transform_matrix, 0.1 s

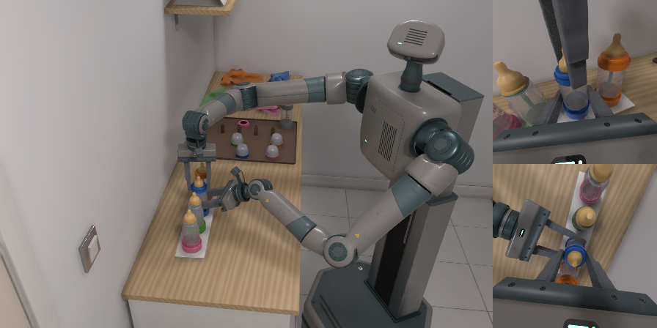R 710 -213 130, 1 0 -100, 95 -30 1, 57. L 714 -216 59, 71 -56 -43, -62 -78 0, 58. Base. Camera 1009 1047 1111, -29 -77 -57, -94 35 1
right matrix: 0.305 0.952 0.008 0.710 0.952 -0.305 0.003 -0.213 0.005 0.006 -1.000 0.130; gripper: 0.057
left matrix: 0.331 -0.621 0.711 0.714 -0.267 -0.784 -0.560 -0.216 0.905 -0.004 -0.426 0.059; gripper: 0.058
base: 0.000 0.000 0.000

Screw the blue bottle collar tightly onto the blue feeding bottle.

right matrix: 0.304 0.953 0.004 0.709 0.953 -0.304 -0.004 -0.213 -0.003 0.005 -1.000 0.129; gripper: 0.072
left matrix: 0.337 -0.614 0.714 0.715 -0.258 -0.790 -0.557 -0.216 0.905 0.004 -0.425 0.059; gripper: 0.076
